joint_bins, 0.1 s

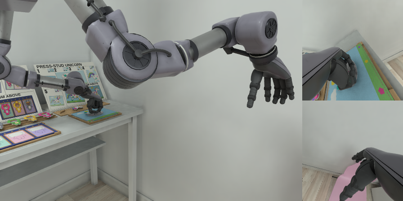R joints 23 23 87 24 -73 -1, 592 -425 995, 0 0 -100, 100 0 0, 96, tips 15 -12 123, 26 105 124, 5 106 125, -16 106 122, -40 102 103. L joints -21 3 97 -18 -43 36, 344 329 782, 0 0 -100, -91 -41 0, 0, tips 15 -41 108, 21 -49 109, 5 -43 69, -11 -40 61, -27 -38 56. Torso joints 569. Base. Camera -8 -731 1143, 54 80 -25, 83 -56 2

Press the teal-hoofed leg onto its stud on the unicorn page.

128 128 128 128 128 128 255 128 128 128 128 128 128 128 128 128 128 128 128 128 128 128 128 128 128 128 128 128 0 128 128 128 128 128 128 128 128 127 128 127 127 128 128 127 128 128 128 128
